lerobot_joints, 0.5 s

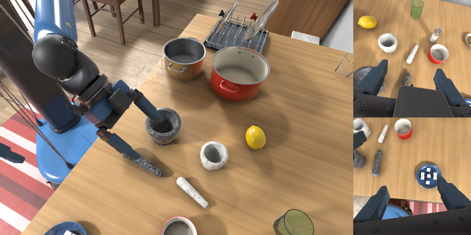R joints 13 12 103 17 -94 146, 574 -260 1031, 40 22 -89, 43 -90 -2, 94. L joints -32 24 65 -37 -59 56, 662 -17 966, 71 16 -69, 22 -98 0, 94. Torso joints 804. Camera 851 -164 1360, -34 47 -81, 79 61 2
{"right_j1.pos": 12.9, "right_j2.pos": 12.0, "right_j3.pos": 103.4, "right_j4.pos": 17.5, "right_j5.pos": -94.1, "right_j6.pos": 146.3, "right_grip.pos": 100, "left_j1.pos": -32.4, "left_j2.pos": 24.4, "left_j3.pos": 65.1, "left_j4.pos": -37.1, "left_j5.pos": -58.6, "left_j6.pos": 55.9, "left_grip.pos": 100, "t1.pos": 804.0}

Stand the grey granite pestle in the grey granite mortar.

{"right_j1.pos": 12.9, "right_j2.pos": 12.2, "right_j3.pos": 104.1, "right_j4.pos": 17.5, "right_j5.pos": -94.9, "right_j6.pos": 146.6, "right_grip.pos": 100, "left_j1.pos": -32.4, "left_j2.pos": 24.3, "left_j3.pos": 66.1, "left_j4.pos": -36.8, "left_j5.pos": -59.4, "left_j6.pos": 55.2, "left_grip.pos": 100, "t1.pos": 752.3}
